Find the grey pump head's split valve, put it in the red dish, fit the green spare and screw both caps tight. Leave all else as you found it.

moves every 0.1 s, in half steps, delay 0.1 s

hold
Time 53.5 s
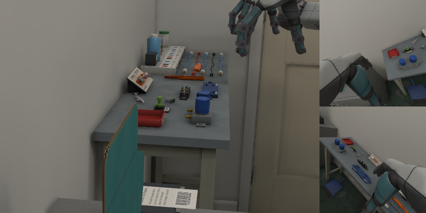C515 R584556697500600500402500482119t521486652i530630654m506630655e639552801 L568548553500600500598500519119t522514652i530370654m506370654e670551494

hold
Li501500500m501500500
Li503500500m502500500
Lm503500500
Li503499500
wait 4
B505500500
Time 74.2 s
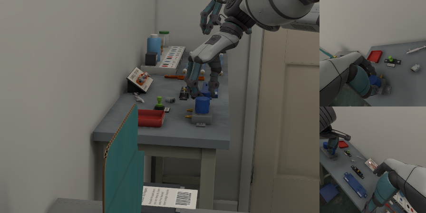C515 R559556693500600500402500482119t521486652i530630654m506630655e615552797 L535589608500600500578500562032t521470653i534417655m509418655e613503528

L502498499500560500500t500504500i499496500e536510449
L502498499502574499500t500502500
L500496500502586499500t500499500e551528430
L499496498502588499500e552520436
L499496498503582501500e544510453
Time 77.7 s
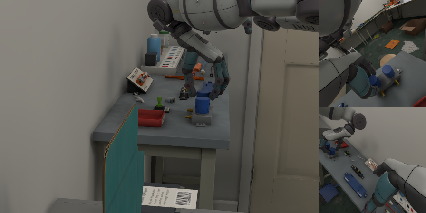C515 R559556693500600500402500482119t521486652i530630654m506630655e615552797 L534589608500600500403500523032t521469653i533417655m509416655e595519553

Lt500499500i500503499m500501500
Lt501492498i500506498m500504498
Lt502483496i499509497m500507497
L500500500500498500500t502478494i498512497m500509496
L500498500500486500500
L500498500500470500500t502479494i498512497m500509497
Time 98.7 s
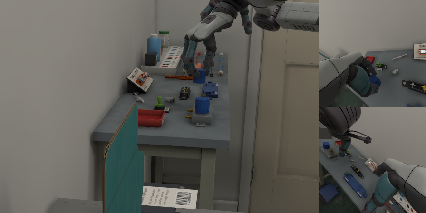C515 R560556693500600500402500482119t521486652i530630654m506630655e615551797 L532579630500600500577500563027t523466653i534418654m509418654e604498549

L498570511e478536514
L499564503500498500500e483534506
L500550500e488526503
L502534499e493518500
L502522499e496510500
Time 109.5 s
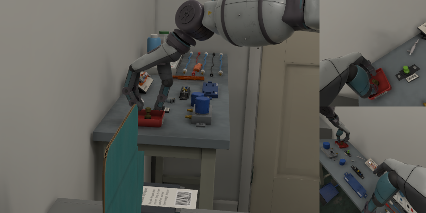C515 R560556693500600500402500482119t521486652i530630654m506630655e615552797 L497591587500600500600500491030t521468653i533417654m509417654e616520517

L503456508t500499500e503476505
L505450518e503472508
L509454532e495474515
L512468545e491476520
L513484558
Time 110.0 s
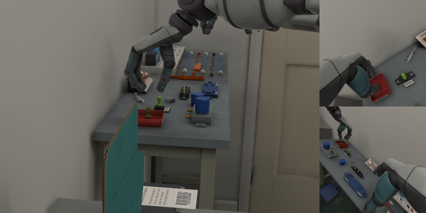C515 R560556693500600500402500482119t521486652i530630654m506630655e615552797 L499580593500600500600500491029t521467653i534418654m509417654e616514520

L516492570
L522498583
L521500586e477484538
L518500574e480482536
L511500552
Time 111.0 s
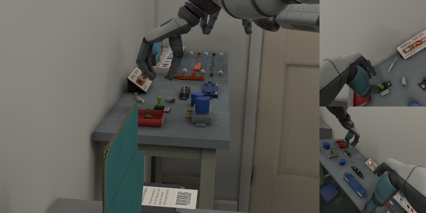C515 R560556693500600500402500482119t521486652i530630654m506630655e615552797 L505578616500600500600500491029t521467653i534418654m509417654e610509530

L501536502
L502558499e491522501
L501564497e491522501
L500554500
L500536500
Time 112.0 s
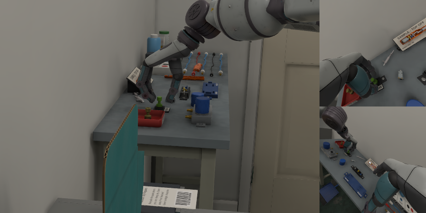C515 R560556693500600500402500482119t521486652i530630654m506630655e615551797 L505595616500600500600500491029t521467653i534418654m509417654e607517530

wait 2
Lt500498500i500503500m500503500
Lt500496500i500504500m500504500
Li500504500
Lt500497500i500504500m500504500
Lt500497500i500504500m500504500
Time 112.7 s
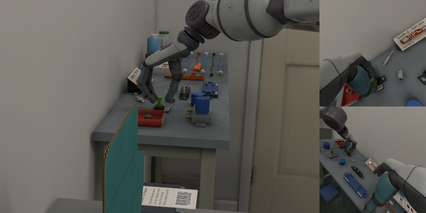C515 R560556693500600500402500482119t521486652i530630654m506630655e615551797 L505595617500600500600500491021t521463653i534422654m509421654e607517530

Li500504500m500504500
Lt500497500i500504500m500504500
Lt500497500i500504500m500504500
Lt500497500i500504500m500504500
Lt500497500i500505500m500504500
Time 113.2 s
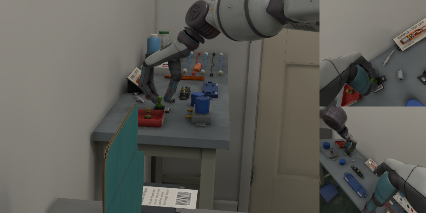C515 R560556693500600500402500482119t521486652i530630654m506630655e615551797 L505595617500600500600500491011t521459653i534428654m509428654e607517530

Lt500497500i500505500m500504500
Lt500497500i500505500m500504500
Lt500501500i500501500m500505500
L500498500t500497499i499501499m500501499
L500484500t501492497i499503498m499502498
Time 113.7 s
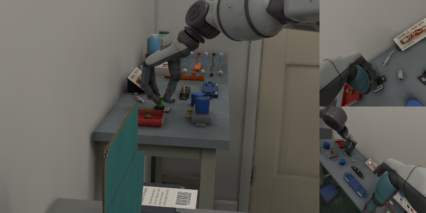C515 R560556693500600500402500482119t521486652i530630654m506630655e615551797 L505595617500600500600500491006t522459653i534432655m509432655e607517530

L502468499
L502448499e508470502
L504434500t500494499m500503499
L515432498t500494499i499504499
L530444491
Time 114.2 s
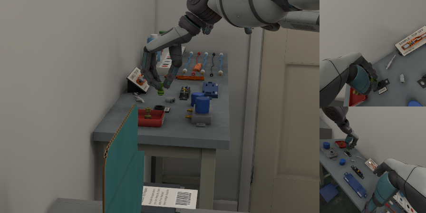C515 R560556693500600500402500482119t521486652i530630654m506630655e615551797 L506581616500600500600500491003t522455652i534432654m509431654e610510529

L547460485t500493498m500504498
L561476480i499505499e537478465
L579490476t500492498m500505498e547482454
L592498473t500491497i499505498e552488448
L590510474i499505498e551496449
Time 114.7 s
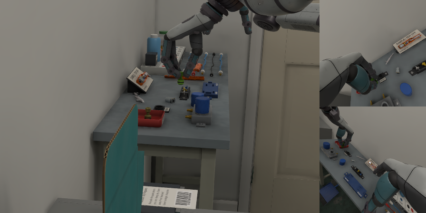C515 R559556693500600500402500482119t521486652i530630654m506630655e615552797 L524575611499600500600501491003t522455653i534433655m509431654e621506517

L574520479e540504458
L546532487e522510474
L522536493
L508528497
hold
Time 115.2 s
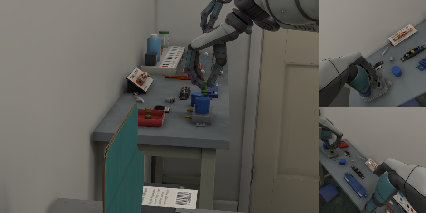C515 R559556693500600500402500482119t521486652i530630654m506630655e615552797 L535582608500600500600500491003t522455652i534433654m509431654e627508511

L500500500
hold
L500502500
L498512501
L497522502
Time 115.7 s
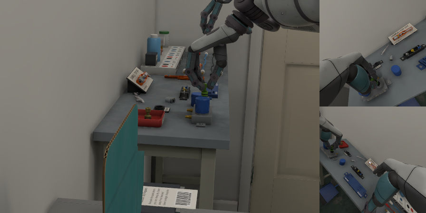C515 R560556693500600500402500482119t521486652i530630654m506630655e615552797 L535583608500600500600500491003t522455652i534433654m509431654e627508511

L497526502
L498526501
L500524500
L500520500e497502502
L501512502e498500501
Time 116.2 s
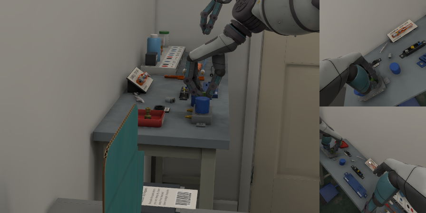C515 R560556693500600500402500482119t521486652i530630654m506630655e615552797 L535590608500600500600500491003t522455652i534433654m509431654e625511511

L501504502
hold
hold
Lt500493498i499504498
Lt500498499i500501499m500501499
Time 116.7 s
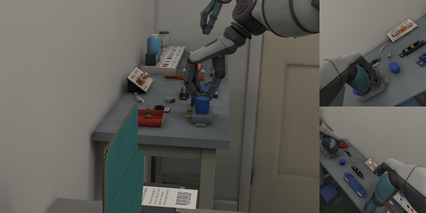C515 R560556693500600500402500482119t521486652i530630654m506630655e615552797 L535590608500600500600500491002t521455652i534433654m509431654e625512511

Lt500501500i500499500m500499500
hold
Lt500501500i500499500m500499500
Lt500501500i500499500m500499500
Lt500503500i500496500m500496500
L500498500t500507500i500490500m500490500
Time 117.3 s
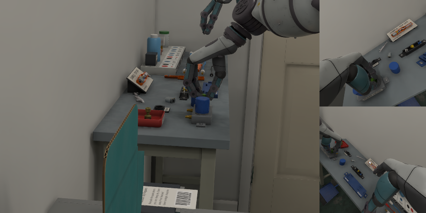C515 R560556693500600500402500482119t521486652i530630654m506630655e615552797 L535590608500600500600500491007t521458652i534431654m509429654e625512511

L500486500t500511501i501485500m500485500
L500474500t500513501i500485500m500487500
L499464503t500513500i500487500m500489500
L498462508500498500500t500512500i499489500m500491500
L497466525500494500500e489472524
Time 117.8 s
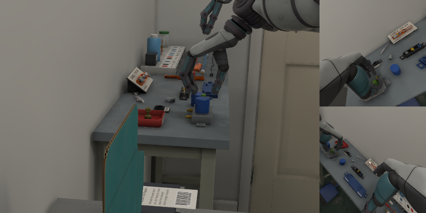C515 R560556693500600500402500482119t521486652i530630654m506630655e615552797 L535583609500600500600500491043t521474653i534411654m509411654e626509511

L496474543500490500500t500504500e475470539
L494482565500488500500t501500500e458476557
L493492578500486500500t500499500e449476570
L493504578498486501500
L493514568498486501500
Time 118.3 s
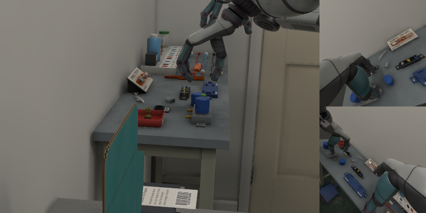C515 R559556693500600500402500482119t521486652i530630654m506630655e615551797 L534580625500600500600500502050t521477653i534407654m509407654e615502526

L495526548500490500500
L497530528500494500500
L499522510
hold
hold
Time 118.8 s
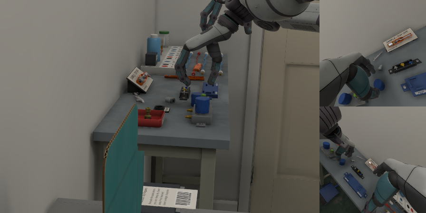C515 R559556693500600500402500482119t521486652i530630654m506630655e615551797 L533585632500600500600500508050t521477653i534407654m509407654e610504533

hold
L500514500t500498500i500501500m500501500
L499528498t500499500i500499500m500500501e496510500
L501540497t500496500i500501500m500502500e494512502
L501538497t500499500i500500501m500501500
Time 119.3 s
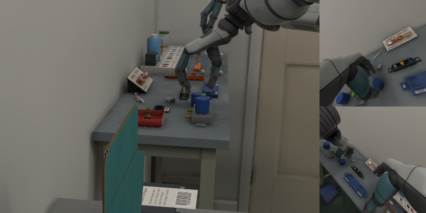C515 R559556693500600500402500482119t521486652i530630654m506630655e615551797 L533590632500600500600500507048t521476653i534407654m509408655e609506533

L502534499i500499501
L500526500t500496500i500502500m500503500
L498516501t500499500m500501500
L500510500t500498500
L500506500t500501500
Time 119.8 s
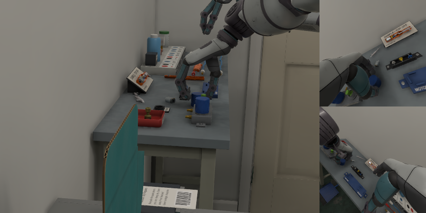C515 R559556693500600500402500482119t521486652i530630654m506630655e615551797 L533596632500600500600500508043t521473653i533409654m509410654e607510533

Li500501500
hold
hold
L500502500500498500500t500497500i500502500m500503500
L502502499t500496500i500504500m500505500
Lt500496500i500504500
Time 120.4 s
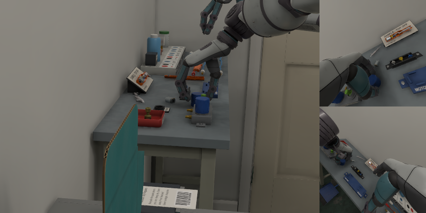C515 R560556693500600500402500482119t521486652i530630654m506630655e615551797 L533597632500600500600500508040t521472653i533411654m509412654e607510533

Lt500496500i500504500m500505500
Lt500496500i500504500m500505500
Li500504500m500505500
Lt500501500i500504500m500505500
Lt500495499i500502500m500502499
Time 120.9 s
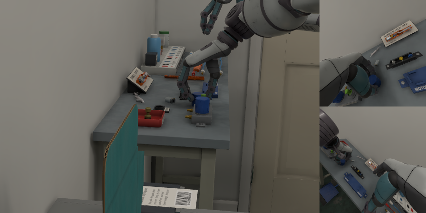C515 R560556693500600500402500482119t521486652i530630654m506630655e615551797 L533596632500600500600500508031t522469653i534417655m509418655e607510533

Lt501481495i499507498m499507497
L500498500t503468490i498512496m499512494
L500480500t503467489i498514495m499514494
L500458500t503468489i498516495m500515494e511476498
L502436499500496500500e514464500
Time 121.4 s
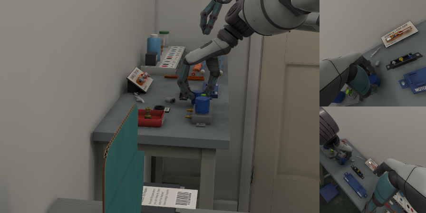C515 R559556693500600500402500482119t521486652i530630654m506630655e615551797 L533592632500600500600500508027t522465652i533417654m508419654e608508533

L501424494500494500500e517460501
L502428485e524462489
L502442470500496500500e528470480
L505462452500494500500e532482468
L504478436500494500500e535494459
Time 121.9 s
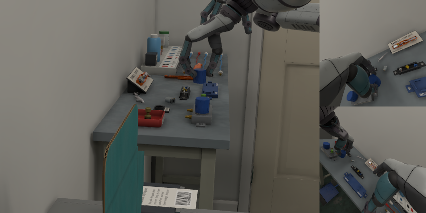C515 R560556693500600500402500482119t521486652i530630654m506630655e615551797 L534576626499600500599501513027t522465653i534417654m509419654e615500529

L506494423499494498500e537506450
L506506420499494498500e538512448
L506522435500494500500e529518456
L506536456e517520470
L501542478500498500500e503520486
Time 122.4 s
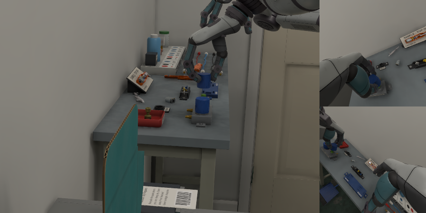C515 R560555693500600500402500482119t521486652i530630654m506630655e615551797 L535579608500600500598500518027t522465653i534417654m509419654e623503517

L500538496e495516496
L500522500
hold
hold
hold
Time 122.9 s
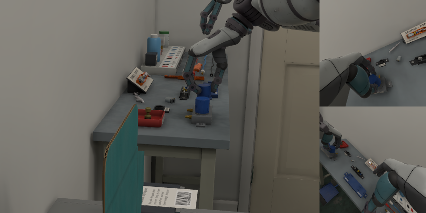C515 R560556693500600500402500482119t521486652i530630654m506630655e615551797 L535584607500600500598500518027t522465653i534417654m509419654e622505516

L498502501
L497506502
L498508501500496500500
L500508500500492500500
L500508500500484500500
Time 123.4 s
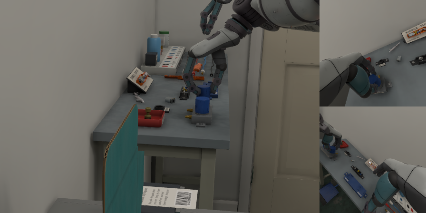C515 R559556693500600500402500482119t521486652i530630654m506630655e615551797 L535586608500600500598500521027t522465653i534417654m509419654e621506517

L500506500500476500500
L501504502500472500500
L501504502500470500500e480490529
L500504500498468501500
L498504501497468499500
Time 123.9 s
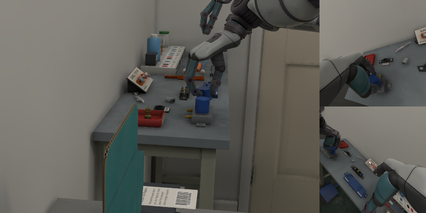C515 R560556693500600500402500482119t521486652i530630654m506630655e615552797 L535587608500600500589500545027t522465653i534417654m509419654e617505523

L498504501499470498500
L501506502500472500500e482492528
L500506500498478501500
L500504500497484499500
hold
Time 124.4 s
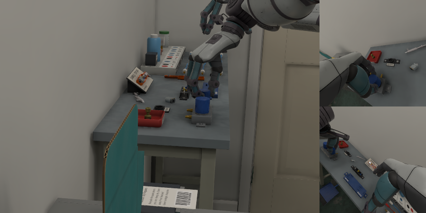C515 R560556693500600500402500482119t521486652i530630654m506630655e615551797 L535588608500600500577500564027t521465653i534417654m509419654e612503529

L500502500500498500500
L500502500
hold
L500502500500502500500
L497502499500514500500
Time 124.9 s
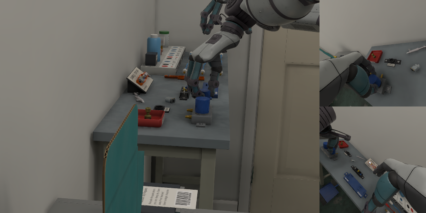C515 R560556693500600500402500482119t521486652i530630654m506630655e615551797 L535588608499600500577501564027t521465653i534417654m509419654e612504529

L497502499499532498500
L497502499502552499500e531512455
L497504499502568499500
L499504498502582499500e549526431
L498504501502592499500e554528428
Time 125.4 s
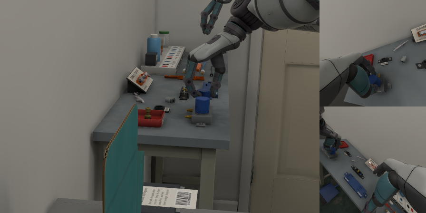C515 R560555693500600500402500482119t521486652i530630654m506630655e615552797 L535588608500600499598500520027t521466653i534418654m509419654e620507517

L498504501503588501500e549516443
L498502501503578501500e536512460
L498502501502572499500
L499502503503568498500
L499502503503566498500
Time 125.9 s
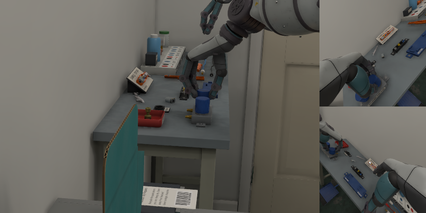C515 R560556693500600500402500482119t521486652i530630654m506630655e615552797 L535588607500600499587500451027t521466653i534418654m509419654e629512507

L499502503502564499500t505468489e497564481
L500502504502566499500e486590485
L500502504502570499500
L502502503502572499500
L502502503501576497500
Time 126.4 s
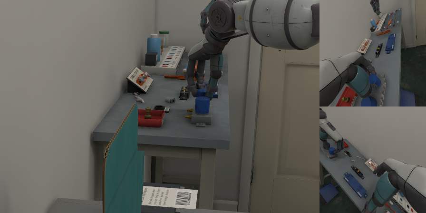C515 R559556693500600500402500482119t521486652i530630654m506630655e616551797 L534588607499600500543500410027t522466653i534418654m509419654e625531505

L500502504501582497500e450542541
L502500503501590497500
L502500503499596498500e432528569
L502500503499600498500
L502500503498602497500e431508589
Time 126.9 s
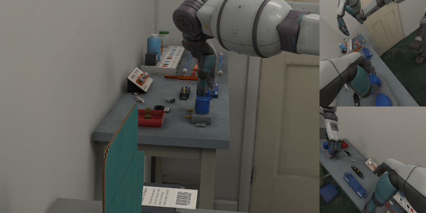C515 R559556693500600500402500482119t521486652i530630654m506630655e615552797 L534589607499600501464500407027t522466653i534418654m509419654e610540520

L502500503498604497500e433484597
L501500502496604498500
L501500502497604499500e449474591
L503500501497604499500e462432586
L503500501496594498500e475404580
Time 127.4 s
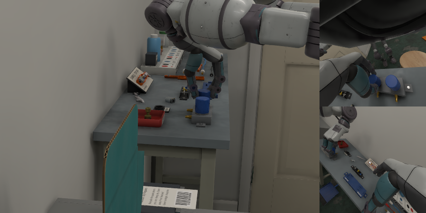C515 R559556693500600500402500482119t521486652i530630654m506630655e615552797 L534589608499600502403500474027t522466653i534418654m509420654e597533542

Re500502500 L502498499494580499500e484404569
L502498499496556500500e495428548
L501498497497526499500
hold
hold
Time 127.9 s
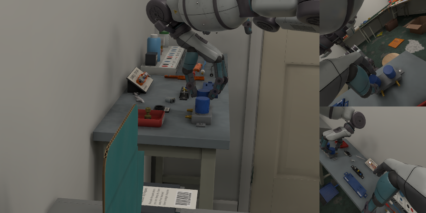C515 R560556693500600500402500482119t521486652i530630654m506630655e615552796 L534589608500600501401500516027t523466653i534418654m509420654e595519552

hold
Lt501484496i499508498m500507498
Lt501500500i500500501m500501500
Lt500501500i500499500m500499500
L501500497498498501500
L501500497498484501500t500500499i500499499m500499499
L501498497500466500500i500499500m500499500e503502486
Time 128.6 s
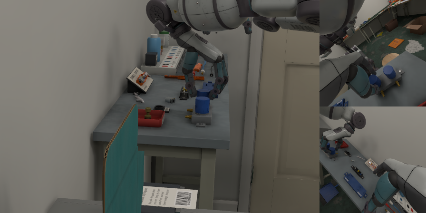C515 R560556693500600500402500482119t521486652i530630654m506630655e615552796 L535589608500600500401500514031t522468653i534416654m509418654e595519552

L501498497500448500500t501502500i500496500m500496500
Re500500500 L501496497500432500500t501502500i500497500e518502460
L501496497500414500500i500498500
Re500498500 L499494498500402500500i500501500e538494426
L501494497503398501500t500501500e548502411
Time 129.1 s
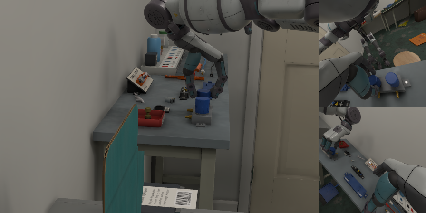C515 R559556693500600500402500482119t521486652i530630654m506630655e615552797 L534588608500600499410499457037t523471653i534413654m509414654e600519540

L502492499503398501500t499500500i500501500m500499500
L503496498503396501500
L502496499503396501500i500499500
L502498499503396501500e574466422
L502496499504398502500e572440442
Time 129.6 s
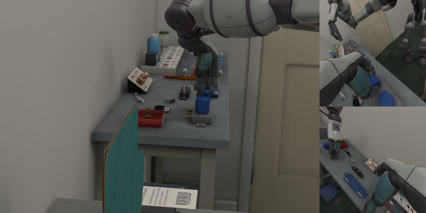C515 R559556693500600500402500482119t521486652i530630654m506630655e616552797 L534588607500600498481498402037t522471653i534414654m509413654e616516519

L503496501502402503500
L503496501502410503500e558408487
L501496502504424502500
L501498502503440501500e531404530
L500500500501452502500
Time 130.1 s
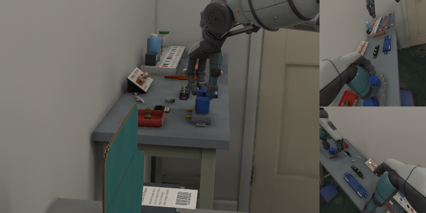C515 R560556693500600500402500482119t521486652i530630654m506630655e615552797 L535587608500600500556500417038t522471653i534413654m509413654e629493518

L500498500499456503500
L502498499498456501500e515410564
L502498499500458500500e508448540
L500500500500462500500e504482514
L499502498498466501500e503494505
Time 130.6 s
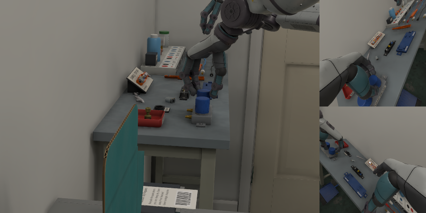C515 R560556693500600500402500482119t521486652i530630654m506630655e615552797 L535587608501600500583500445038t522471653i534413654m509413654e632477528

L500500500498466501500e500496504
L498498501499464503500e498498504
L499498503501460502500e493508497
L501502502500448500500e484530489
L500504500500434500500e470552483
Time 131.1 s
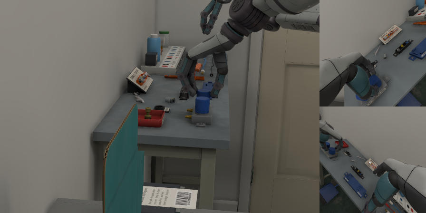C515 R560556693500600500402500482119t521486652i530630654m506630655e615552797 L535587608500600500597500476038t522471653i534413654m509413654e630479528

L498504501498422501500e455568488
L498502501498412501500e439582501
L499504503497410499500e429592512
L499504503497420499500e434586518
L501504502497440499500e449556528
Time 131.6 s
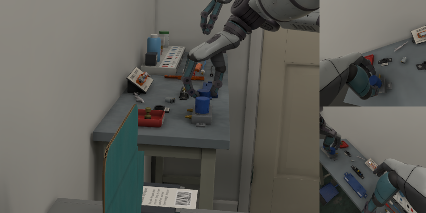C515 R560556693500600500402500482119t521486652i530630654m506630655e615552797 L534588608500600501588500548038t522471653i534413654m509413654e616500527

L504502502497468499500
Lt500500501
hold
L500502500
hold
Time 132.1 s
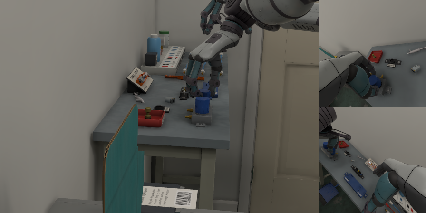C515 R560556693500600500402500482119t521486652i530630654m506630655e615552797 L535588608500600500576501565038t521471653i534413654m509413654e612502530

hold
L500502500
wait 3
Lt500496499i500501500m500502500
Lt500494499i500504500m500504500
Lt500494500
Lt500501500i500504500m500504500
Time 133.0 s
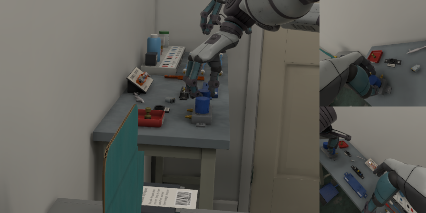C515 R560556693500600500402500482119t521486652i530630654m506630655e615552797 L535588608500600500576500565033t521469653i534415654m509416654e612503530

Lt500501500i500504500m500504500
L500500500500502500500i500499500m500501500
L500500500502516499500t501490498i499501499m500501499
L503500501502536499500t501481496i499505499m500504498
L502500499500556500500t501480495i499508498m500507497e535512447
